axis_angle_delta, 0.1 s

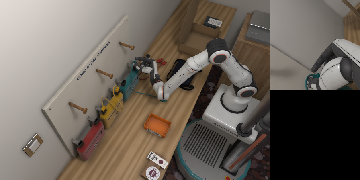R 710 164 255, 99 12 -1, 12 -99 0, 7, tips 22 46 177, 22 87 178, 9 62 105, -14 57 94, -30 56 85. Camera 114 1022 1368, 34 -48 -81, -82 -57 0

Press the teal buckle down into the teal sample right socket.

position: 0.0 0.0 0.0; gripper: 0.1; thumb: 0.0 0.4 0.0; index: 0.0 -0.5 0.0; middle: 0.0 0.0 0.0; ring: 0.0 0.0 0.0; little: 0.0 0.0 0.0
